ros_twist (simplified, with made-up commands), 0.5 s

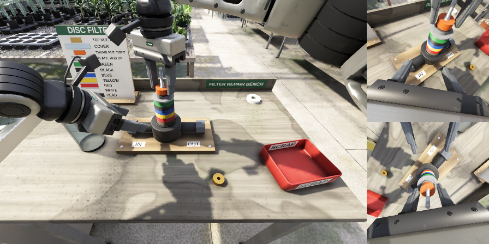R 468 53 190, 1 0 -100, 57 82 0, 45. L 409 131 129, 50 -49 -71, -70 -71 0, 75. Base. Head 0 43. Camera 123 0 390, 73 0 -69, 0 -100 0

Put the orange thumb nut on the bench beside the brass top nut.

right_twist: {linear: {x: 0.000, y: 0.000, z: -0.002}, angular: {x: 0.00, y: 0.01, z: -2.09}}
right_gripper: {position: 0.045}
left_twist: {linear: {x: 0.000, y: 0.000, z: 0.000}, angular: {x: 0.00, y: 0.00, z: 0.00}}
left_gripper: {position: 0.075}
cmd_vel: {linear: {x: 0.000, y: 0.000}, angular: {z: 0.000}}
head: {pan: 0.00, tilt: 0.00}
